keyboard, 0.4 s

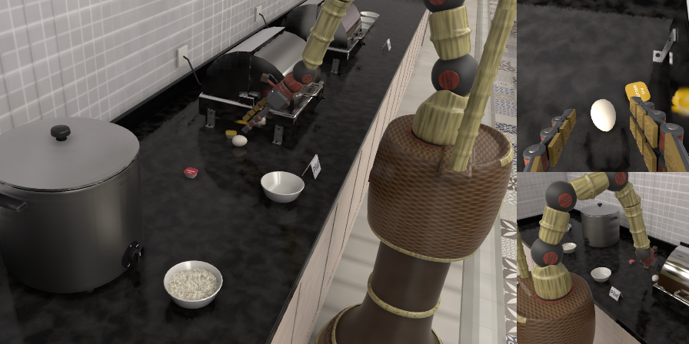R 24 792 1654, -63 77 7, 12 1 99, 69. Camera 887, 4 51 86, 100 -7 0

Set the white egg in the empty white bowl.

> a12 f31 w1
